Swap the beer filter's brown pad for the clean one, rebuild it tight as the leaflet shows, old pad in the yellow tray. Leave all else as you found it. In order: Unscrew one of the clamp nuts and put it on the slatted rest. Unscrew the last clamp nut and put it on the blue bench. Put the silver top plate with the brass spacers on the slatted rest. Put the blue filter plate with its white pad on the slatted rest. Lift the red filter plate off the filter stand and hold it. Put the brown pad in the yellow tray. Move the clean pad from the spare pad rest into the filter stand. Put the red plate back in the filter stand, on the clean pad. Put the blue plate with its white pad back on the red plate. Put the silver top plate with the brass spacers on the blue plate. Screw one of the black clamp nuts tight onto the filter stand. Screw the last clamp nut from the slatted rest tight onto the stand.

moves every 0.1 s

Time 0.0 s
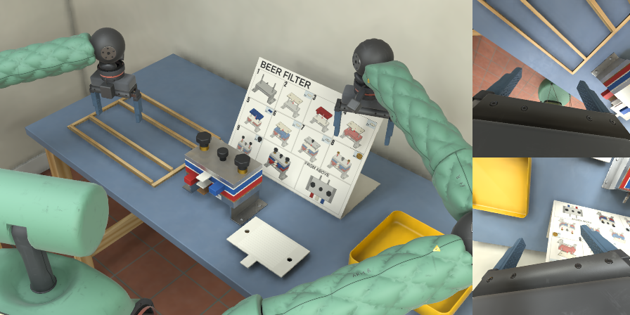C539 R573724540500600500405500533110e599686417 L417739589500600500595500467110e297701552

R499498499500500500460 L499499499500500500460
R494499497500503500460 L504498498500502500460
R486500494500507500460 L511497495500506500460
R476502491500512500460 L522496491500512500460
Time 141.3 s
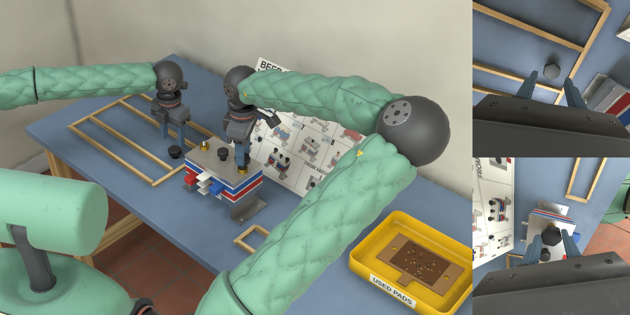C539 R501742545500600500470500405040e568648444 L451771602500600500580500440052e330706565

hold
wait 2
R500498499500501499510
R500498499500501499507
R500498499500500500500
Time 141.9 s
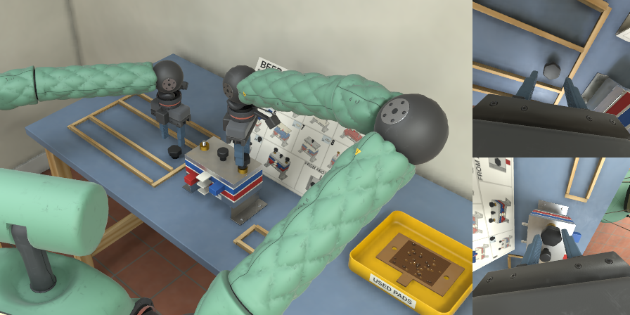C539 R501742545500600500468500405049e567647444 L451771602500600500580500440052e330706565

hold
R500499499500496500500 L500500499
R499500499500478500500 L500510499500499500500
R499500499500458500500 L500520499500498500500
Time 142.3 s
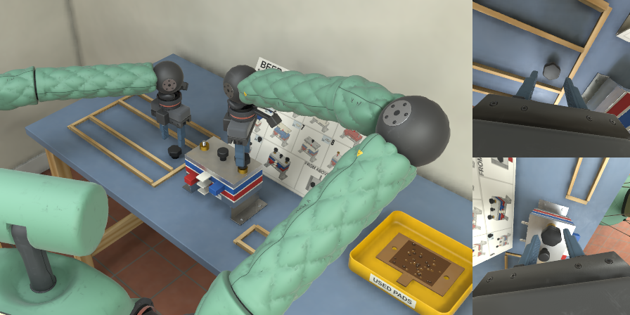C539 R501742545500600500474500404047e569649445 L451771602500600500580500440052e330707565

R500500499500447500500e515527512 L500525500500498500500
R500499499500445500500 L500521500
R499499499500445500500 L499511499
R499499499500445500500e512525511 L499503498
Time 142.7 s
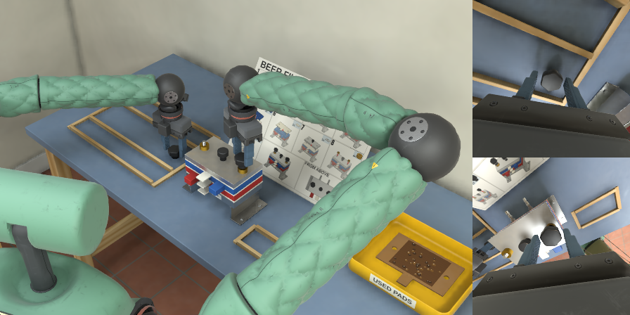C539 R501742545500600500548500412047e576660447 L451781602499600500581500441052e330712566

R499499499500445500500
R499499499501445500500e509522510
R500500499500446500500
R499500499500445500500e507521511
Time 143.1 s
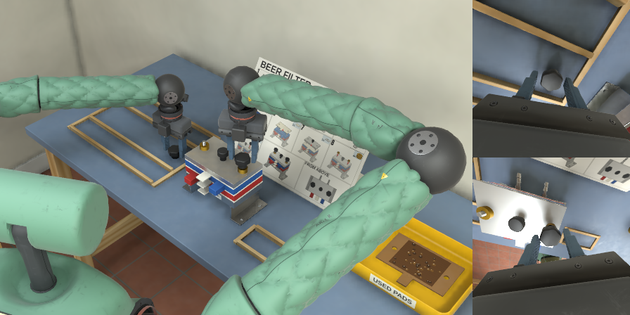C539 R501743545500600500596500473047e580668449 L451781602500600500581500441052e330712566

R499500499500445500500
R499499499500446500500e506519509
R500499499500445500500
R499499499500444500500e505519510
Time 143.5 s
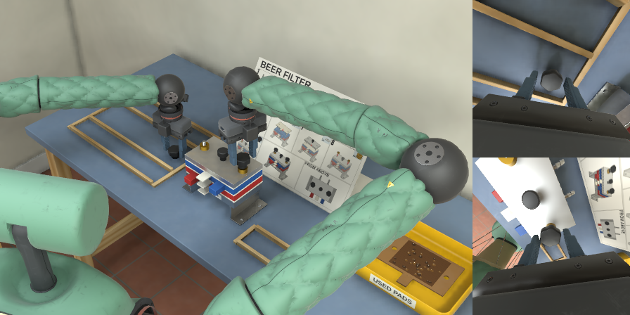C539 R501743545500600500580500560047e584676450 L451781602500600500581500441052e330712566

R499500499500446500500
R499499499500446500500e503518510
R499500499500445500500
R499499499500447500500e503516508
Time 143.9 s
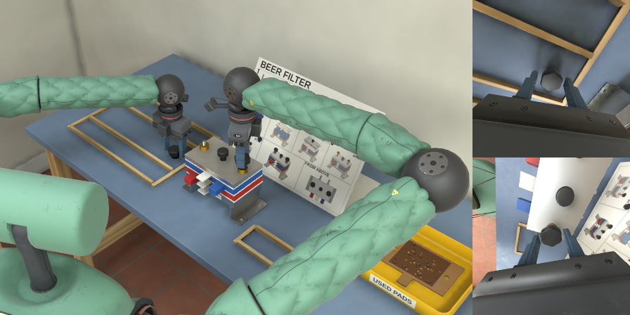C539 R501743545500600500511500599047e586682452 L451781602500600500581500441052e330712566

R500500499500447500500
R499499499500446500500e502516509
R499500499500446500500
R499499500500445500500e501515509
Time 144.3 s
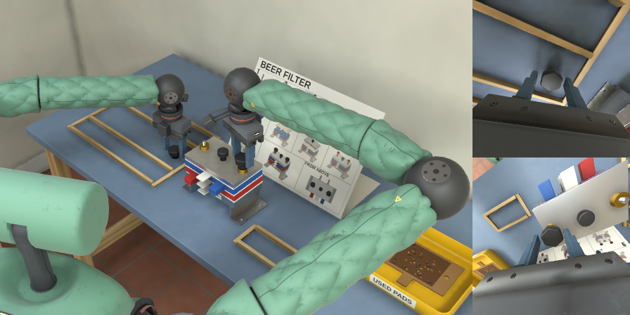C539 R501744545500600500437500577047e588688453 L451781602500600500581500441052e330712566

R499499500500446500500
R499499499500446500500e500514508
R499500499500446500500
R499499499500448500500e500513508
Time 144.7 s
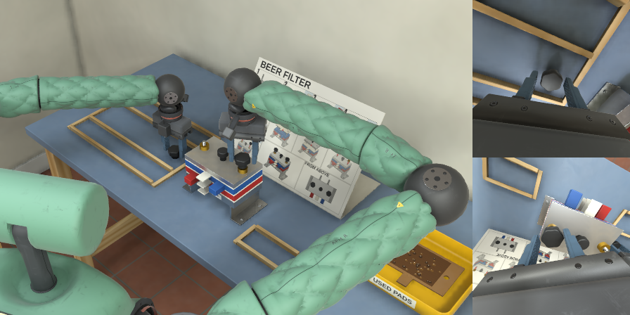C539 R501744545500600500400500508047e589694455 L451781602500600500581500441052e330712566

R499499499500468499500
hold
R499499499500498500500
hold
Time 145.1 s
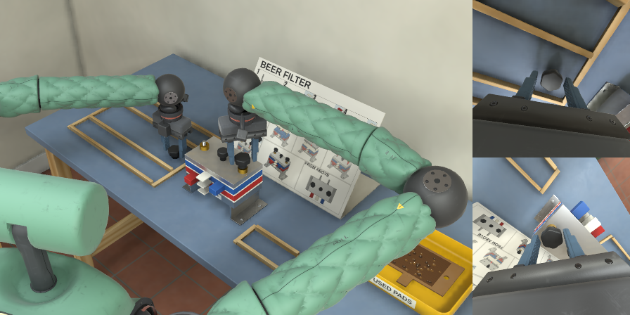C539 R501744545500600500402500479047e589695455 L451781602500600500581500441052e330712566

hold
R499499499500501500482
hold
hold
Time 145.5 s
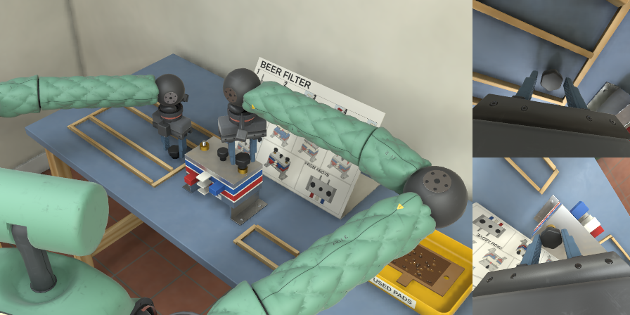C539 R500744545500600500402500480040e589695455 L451781602500600500581500441052e330712566

hold
R501498500500503499500
R501498500500522499500
R501498500500543500500e497494502
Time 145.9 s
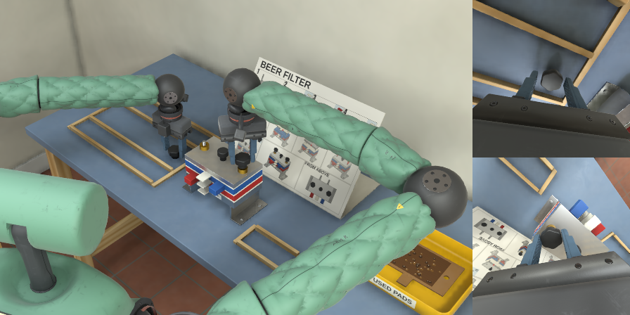C539 R500744545500600500401500485040e589695455 L451781602500600500581500441052e330712566

R501498500500553499500
R501498500500556499500e496489501
R501498500500556500500
R501498499500556499500e495488501
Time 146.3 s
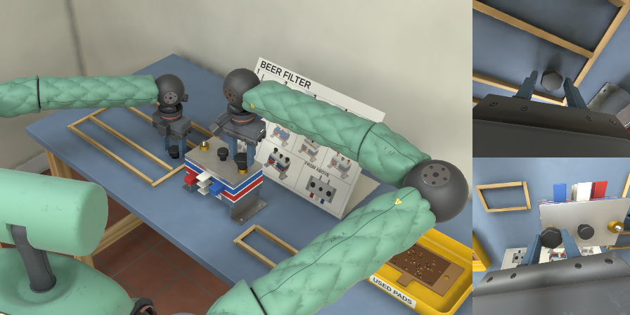C539 R500744545499600500424500565040e588690454 L451781602500600500581500441052e330712566

R502498499500555499500
R502498499500555499500e495488501
R502498499500555499500
R502498499500555499500e494488502
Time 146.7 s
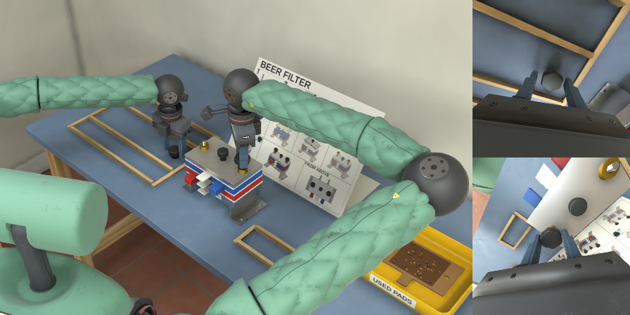C539 R500744545499600500494500600040e587684453 L451781602500600500581500442052e330712566

R502498499500556500500e493486501
R502498498500557500500
R502499498499556500500e493487502
R502499498499555500500
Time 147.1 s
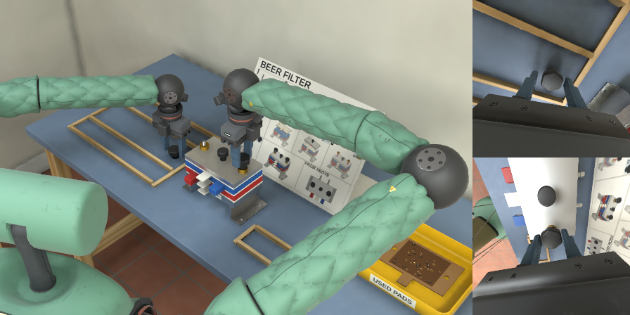C539 R500744546500600501568500574040e585678451 L451781602500600500581500442052e330712566

R502499498499556500500e492486502
R502499498499556500500
R501499498499556500500
R501499497499556500500e490485502
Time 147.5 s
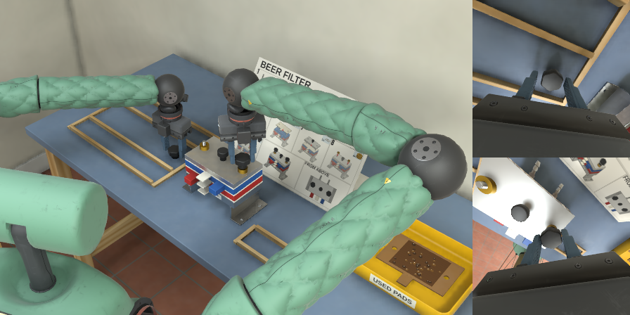C539 R500744546500600501599500512040e582671450 L451781602500600500581500441052e330712566

R501499497499555500500
R501499497499555500500e489483502
R501499498500555500500
R500499498500556500500e487482502
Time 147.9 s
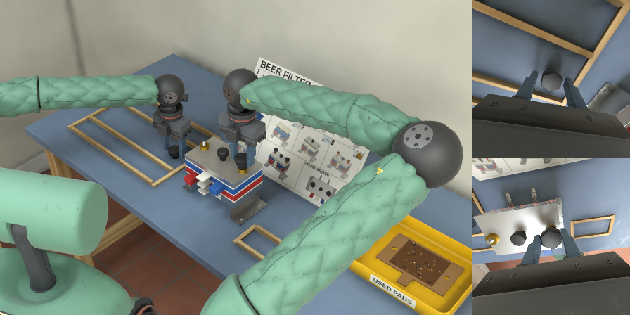C539 R501744546500600500571500429040e578663448 L451781602500600500581500441052e330712566

R500499498500556500500
R500499498500555500500e485481502
R500499498500555500500
R500499498500552500500
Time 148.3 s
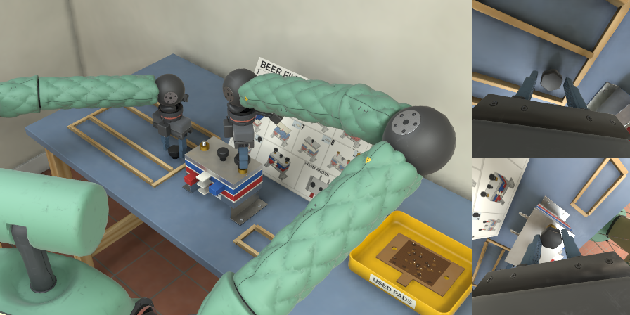C539 R501744545500600500497500400040e572654446 L451781602500600500581500441052e330712566

R500499499500533500500e489489504
hold
hold
hold
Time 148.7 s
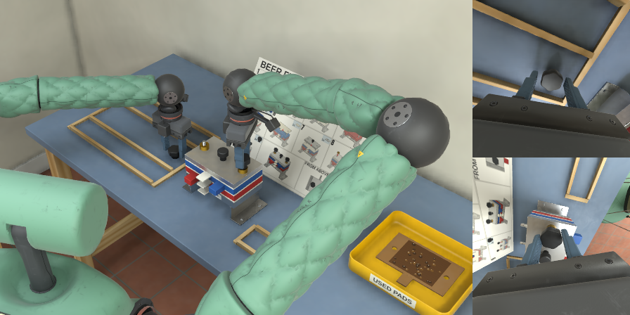C539 R501744545500600500469500405040e569650446 L451781602500600500581500441052e330712566

R500498499500500500510
R500498499500500500507
hold
hold
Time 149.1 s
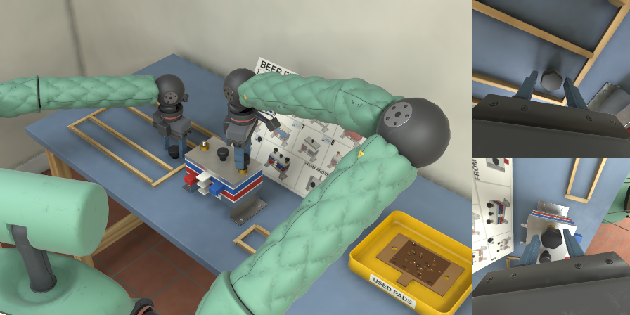C539 R501744545500600500469500405047e569650446 L451781602500600500581500441052e330712566

R499499499500488500500
R499499499500467500500
R500499499500451500500e514524510
R501499499500445500500
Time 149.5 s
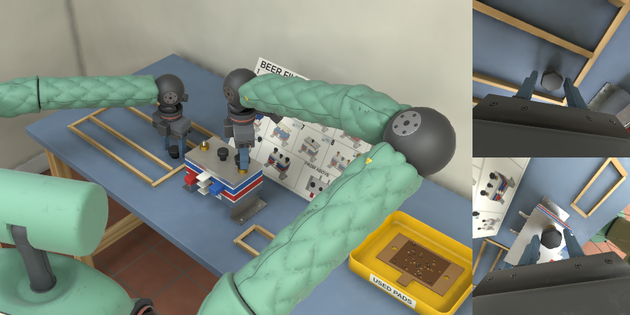C539 R501744545500600500520500402047e573655447 L451781602500600500581500441052e330712566

R499499499500445500500e513525511
R499499499500446500500
R499498499500445500500e510523510
R499499499500446501500
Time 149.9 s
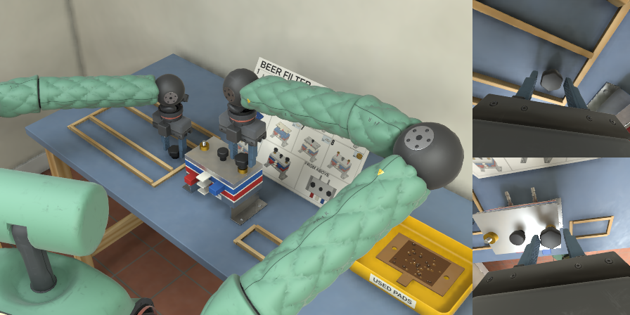C539 R501744545500600500579500438047e578664448 L451781602500600500581500441052e330712566

R499499499500446500500e508520509
R500499499500445500500
R499498499500445500500
R499499499500446500500e506520509
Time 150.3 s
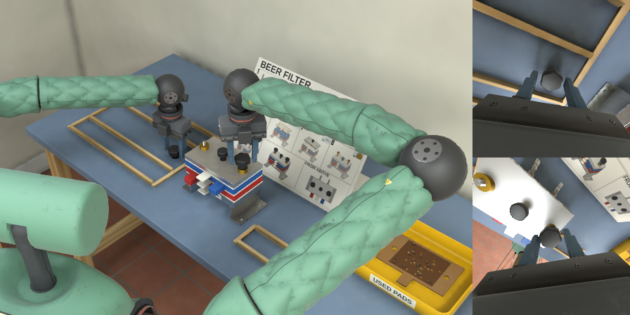C539 R501744545500600500597500523047e582673450 L451781602500600500581500441052e330712566

R499499499500445500500
R499498499500445500500e505518509
R499499499500445500500
R499498499500445500500e504518509
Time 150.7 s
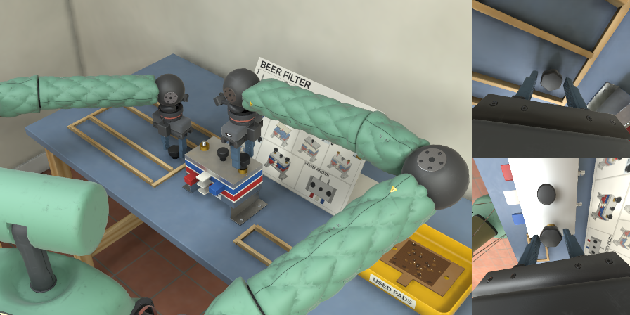C539 R501744545500600500559500581047e585679451 L451781602500600500581500441052e330712566

R499499499500445500500e503517508
R500499500500445500500
R500499499500445500500e503518509
R499499499500445500500
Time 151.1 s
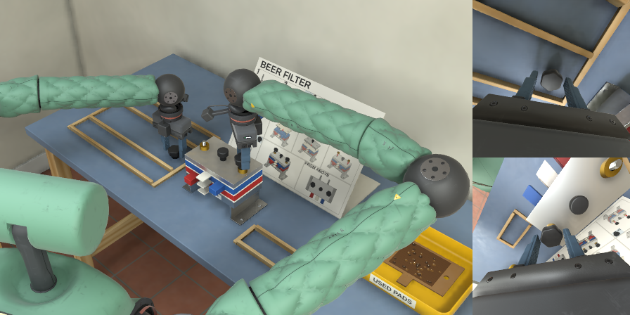C539 R501744545500600500473500596047e587686453 L451781602500600500581500441052e330712566

R498498499500445500500e501514509
R499499499499445500500
R499498500500445500500e501514508
R499499499500445500500
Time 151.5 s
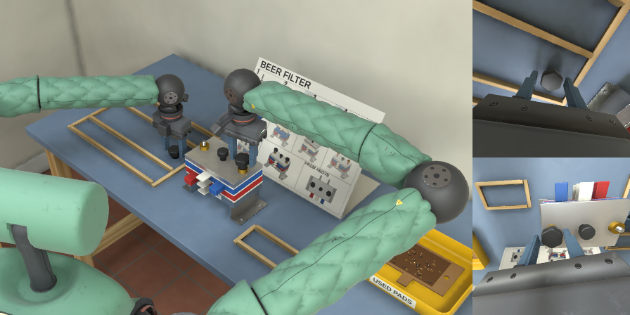C539 R501744545500600500417500555047e588691454 L451781602500600500581500441052e330712566

R499498499500446500500e500513508
R499499499500445500500
R499499499500458500500
R500499499500479500500
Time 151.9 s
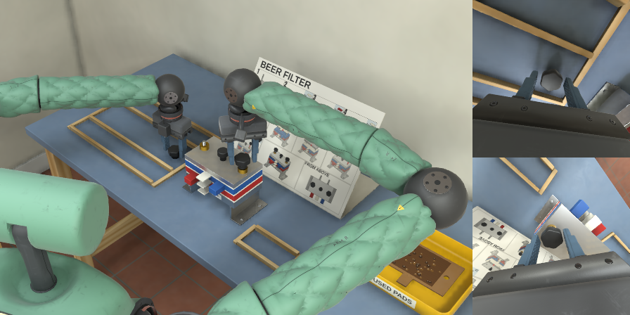C539 R501744545500600500401500484047e589696455 L451781602500600500581500441052e330712566

hold
hold
hold
R499498499500501499482
hold
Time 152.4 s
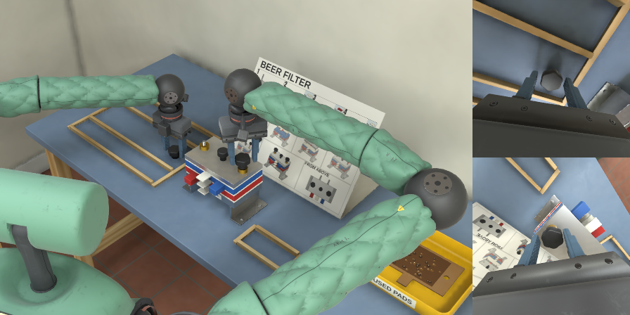C539 R501744545500600500402500480047e589696456 L451781602500600500581500441052e330712566

R499498499500500500500
R499499499
hold
hold
R500499500500512500500e498497503
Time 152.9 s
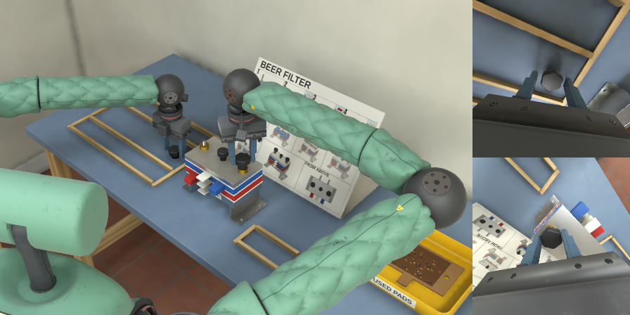C539 R501744545500600500402500480040e589696456 L451781602500600500581500441052e330712566

R500499500500533500500
R501499500500549500500e497492501
R501499500500555500500
R501499500500557500500e496490500
